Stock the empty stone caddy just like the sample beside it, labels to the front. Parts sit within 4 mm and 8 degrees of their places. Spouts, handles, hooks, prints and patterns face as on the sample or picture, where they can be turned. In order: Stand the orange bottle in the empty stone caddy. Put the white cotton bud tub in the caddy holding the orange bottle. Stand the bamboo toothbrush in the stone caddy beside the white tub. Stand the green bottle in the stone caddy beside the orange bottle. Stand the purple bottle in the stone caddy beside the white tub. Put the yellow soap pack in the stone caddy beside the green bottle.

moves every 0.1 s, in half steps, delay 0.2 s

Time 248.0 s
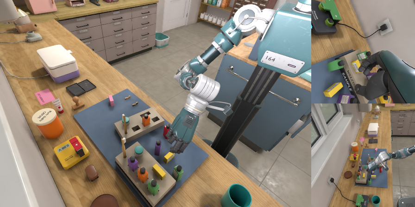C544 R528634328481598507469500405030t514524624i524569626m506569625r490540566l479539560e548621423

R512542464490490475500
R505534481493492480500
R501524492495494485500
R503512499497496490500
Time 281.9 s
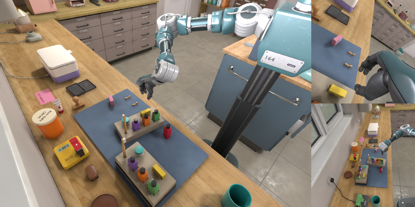C544 R496634405496600504448494585030t515524624i523569626m507569625r490540566l479539560e521574462

hold
hold
hold
hold
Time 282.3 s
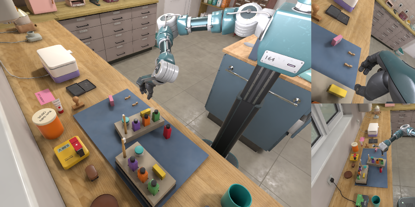C544 R496634405496600504448494585030t515524624i523569626m507569625r490540566l479539560e521574462

hold
hold
hold
hold
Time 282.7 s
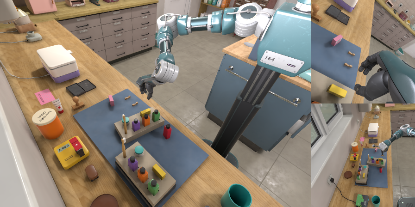C544 R496634405496600504448494585030t515524624i523569626m507569625r490540566l479539560e521574462

done
